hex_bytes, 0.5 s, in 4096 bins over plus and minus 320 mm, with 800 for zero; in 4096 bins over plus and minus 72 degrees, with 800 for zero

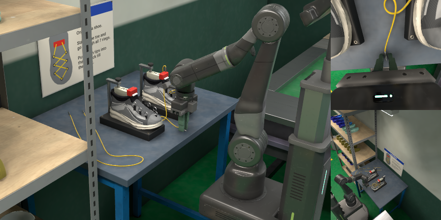R 89 846 1607, -1 100 0, 57 0 82, 14. Base. Camera 859, 1 44 90, 100 -3 0

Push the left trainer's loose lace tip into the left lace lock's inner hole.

85D7FF8108007FC800DF6800800800
